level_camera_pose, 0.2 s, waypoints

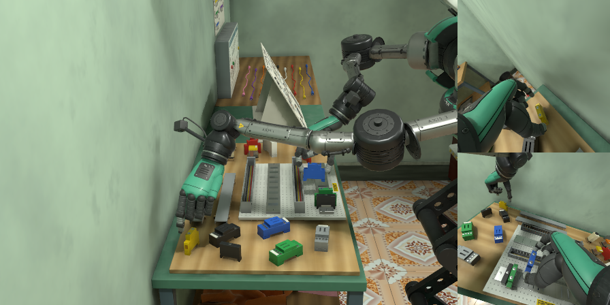R 190 551 1232, -7 93 -37, -98 -1 18, 32, tips 15 15 124, 15 78 125, 7 45 63, -10 42 56, -22 42 51. L -113 575 1039, -20 98 8, 37 0 93, 43, tips 15 -7 124, 15 -87 126, 6 -43 75, -10 -40 66, -22 -39 60. Base. Camera 664, -2 38 93, 100 5 0
R548638558493593463402499518032t500500500i500500500m500500500r500500500l500500500 L472644510480598508537500593043t500500500i500500500m500500500r500500500l500500500 B500500500

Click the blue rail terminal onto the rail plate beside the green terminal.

R553638553497593463400500508016t501522496i502477495r500500501 L472644509480598508537500593043i500501500r500500499
